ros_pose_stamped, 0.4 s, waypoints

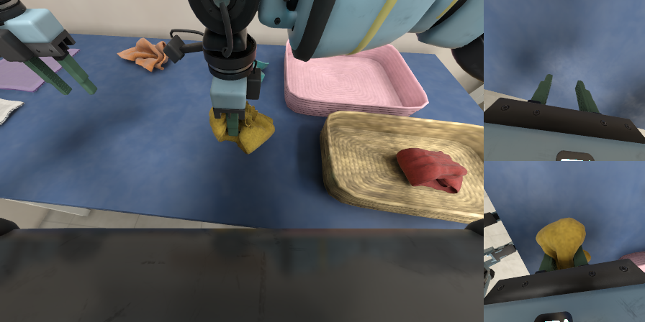R 446 17 117, 0 1 -100, 100 -5 0, 25. L 517 353 151, 0 -1 -100, 1 -100 1, 46. Base. Head 0 61. Camera 214 0 375, 48 0 -88, 0 -100 0
right_pose: {position: {x: 0.4456, y: 0.0170, z: 0.1165}, orientation: {x: -0.724, y: -0.690, z: -0.004, w: 0.001}}
right_gripper: {position: 0.0249}
left_pose: {position: {x: 0.5172, y: 0.3530, z: 0.1514}, orientation: {x: 1.000, y: 0.005, z: 0.000, w: 0.003}}
left_gripper: {position: 0.0458}
base: {forward: 0.0000, left: 0.0000, turn_left: 0.000}
head: {pan: 0.001, tilt: 1.066}

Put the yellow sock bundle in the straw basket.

right_pose: {position: {x: 0.4274, y: -0.1349, z: 0.1374}, orientation: {x: -0.731, y: -0.682, z: -0.002, w: 0.002}}
right_gripper: {position: 0.0245}
left_pose: {position: {x: 0.5171, y: 0.3530, z: 0.1512}, orientation: {x: 1.000, y: 0.005, z: 0.000, w: 0.003}}
base: {forward: 0.0000, left: 0.0001, turn_left: 0.000}
